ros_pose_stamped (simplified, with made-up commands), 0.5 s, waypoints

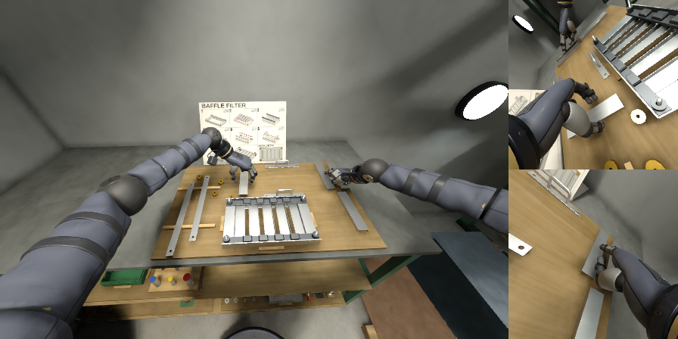R 616 -340 875, 0 0 -100, 100 5 0, 41, tips 26 83 90, 25 136 105, 4 143 112, -10 38 59, -21 38 54. L 645 43 902, 0 0 -100, 1 100 0, 45, tips 15 -17 124, 24 -76 125, 6 -76 125, -9 -41 66, -21 -39 60. Base. Camera 135 -1 1400, 76 0 -65, -1 -100 0
right_pose: {position: {x: 0.6162, y: -0.3399, z: 0.8750}, orientation: {x: -0.691, y: -0.723, z: -0.001, w: 0.001}}
right_gripper: {position: 0.0412}
right_thumb: {thumb_x: 0.0255, thumb_y: 0.0833, thumb_z: 0.0904}
right_index: {index_x: 0.0248, index_y: 0.1362, index_z: 0.1053}
right_middle: {middle_x: 0.0042, middle_y: 0.1427, middle_z: 0.1118}
right_ring: {ring_x: -0.0098, ring_y: 0.0378, ring_z: 0.0592}
right_little: {little_x: -0.0211, little_y: 0.0376, little_z: 0.0539}
left_pose: {position: {x: 0.6449, y: 0.0435, z: 0.9016}, orientation: {x: -0.003, y: -1.000, z: 0.000, w: 0.001}}
left_gripper: {position: 0.0447}
left_thumb: {thumb_x: 0.0151, thumb_y: -0.0166, thumb_z: 0.1242}
left_index: {index_x: 0.0238, index_y: -0.0764, index_z: 0.1254}
left_middle: {middle_x: 0.0061, middle_y: -0.0763, middle_z: 0.1253}
left_ring: {ring_x: -0.0095, ring_y: -0.0406, ring_z: 0.0662}
left_little: {little_x: -0.0212, little_y: -0.0393, little_z: 0.0596}
base: {forward: 0.0000, left: 0.0000, turn_left: 0.000}

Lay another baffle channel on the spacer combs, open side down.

right_pose: {position: {x: 0.6079, y: -0.3201, z: 0.8710}, orientation: {x: -0.691, y: -0.723, z: -0.001, w: 0.001}}
right_gripper: {position: 0.0413}
right_thumb: {thumb_x: 0.0259, thumb_y: 0.0833, thumb_z: 0.0901}
right_index: {index_x: 0.0249, index_y: 0.1372, index_z: 0.1042}
right_middle: {middle_x: 0.0042, middle_y: 0.1421, middle_z: 0.1120}
right_ring: {ring_x: -0.0103, ring_y: 0.0382, ring_z: 0.0591}
right_little: {little_x: -0.0208, little_y: 0.0379, little_z: 0.0545}
left_pose: {position: {x: 0.6448, y: 0.0436, z: 0.9017}, orientation: {x: -0.003, y: -1.000, z: 0.000, w: 0.001}}
left_gripper: {position: 0.0444}
left_thumb: {thumb_x: 0.0154, thumb_y: -0.0167, thumb_z: 0.1245}
left_index: {index_x: 0.0237, index_y: -0.0763, index_z: 0.1256}
left_middle: {middle_x: 0.0061, middle_y: -0.0765, middle_z: 0.1254}
left_ring: {ring_x: -0.0095, ring_y: -0.0406, ring_z: 0.0655}
left_little: {little_x: -0.0210, little_y: -0.0393, little_z: 0.0597}
